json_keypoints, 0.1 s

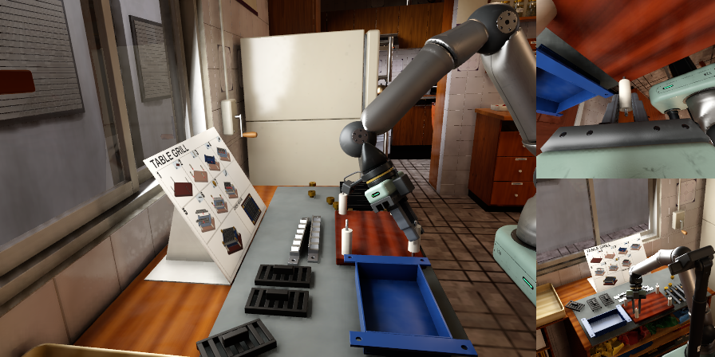R 397 171 86, -50 29 -82, -50 -87 0, 21. Base. Camera 568 865 410, 17 -94 -29, -98 -17 -5
{"arm": {"points": [457.8, 136.9, 183.5, 407.7, 189.1, 85.6, 387.3, 153.8, 85.7]}, "base": [0.0, 0.0, 0.000]}

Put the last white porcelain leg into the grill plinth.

{"arm": {"points": [457.4, 137.1, 170.8, 405.7, 185.8, 72.6, 389.2, 157.2, 72.7]}, "base": [-0.2, 0.0, 0.000]}
